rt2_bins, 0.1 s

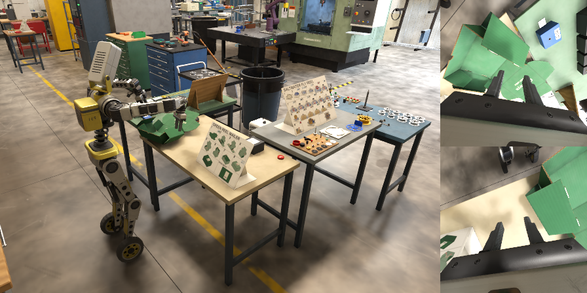R 476 -159 176, -20 1 -98, 7 100 0, 44. L 415 220 239, 32 -6 -95, 68 71 19, 40. Base. Camera -488 -1926 1120, 53 70 -48, 80 -61 0

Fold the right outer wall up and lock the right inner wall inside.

0 128 128 128 128 128 128 154 115 111 121 134 130 113 163 128 128 128
